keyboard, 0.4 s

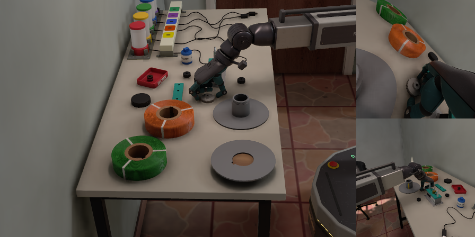R 36 953 1471, 0 100 0, -98 0 -18, 30, tips 15 13 108, 15 82 109, 7 36 87, -8 32 78, -18 32 71. Base. Camera 954, -4 57 82, 100 6 0

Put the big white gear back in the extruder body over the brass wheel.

> f3 x7 thumb 1 6 -3 index 1 -4 -4
